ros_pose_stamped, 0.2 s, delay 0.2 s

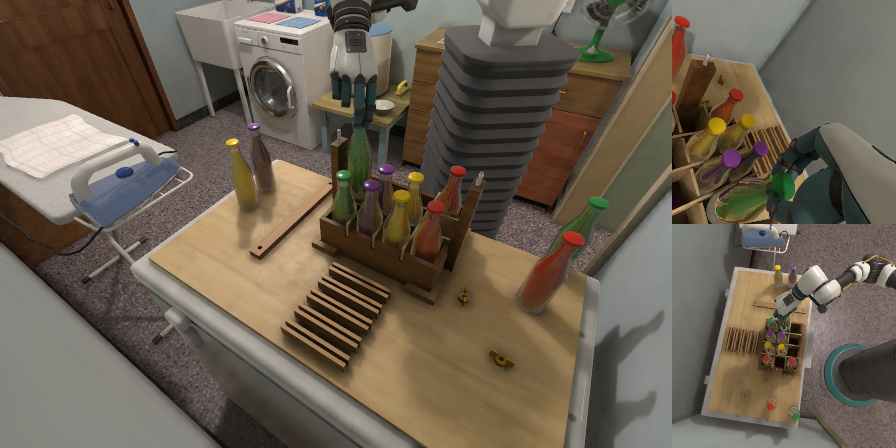R 484 -483 1143, 5 -4 -100, 100 6 4, 18, tips 15 30 124, 23 63 125, 6 63 126, -10 43 56, -22 41 51. Base. Camera 1053 -531 1425, -71 -1 -70, 2 100 -3
pose: {position: {x: 0.4842, y: -0.4834, z: 1.1427}, orientation: {x: 0.686, y: 0.727, z: 0.001, w: 0.030}}
gripper: {position: 0.0175}
thumb: {thumb_x: 0.0148, thumb_y: 0.0302, thumb_z: 0.1242}
index: {index_x: 0.0233, index_y: 0.0628, index_z: 0.1251}
middle: {middle_x: 0.0056, middle_y: 0.0626, middle_z: 0.1258}
ring: {ring_x: -0.0099, ring_y: 0.0431, ring_z: 0.0562}
little: {little_x: -0.0218, little_y: 0.0415, little_z: 0.0510}
base: {forward: 0.0000, left: 0.0000, turn_left: 0.000}

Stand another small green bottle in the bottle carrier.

pose: {position: {x: 0.4851, y: -0.4825, z: 1.1350}, orientation: {x: 0.686, y: 0.727, z: 0.001, w: 0.030}}
gripper: {position: 0.0028}
thumb: {thumb_x: 0.0155, thumb_y: 0.0474, thumb_z: 0.1191}
index: {index_x: 0.0220, index_y: 0.0543, index_z: 0.1224}
middle: {middle_x: 0.0058, middle_y: 0.0528, middle_z: 0.1215}
ring: {ring_x: -0.0100, ring_y: 0.0429, ring_z: 0.0560}
little: {little_x: -0.0209, little_y: 0.0407, little_z: 0.0516}
base: {forward: 0.0000, left: -0.0001, turn_left: 0.000}
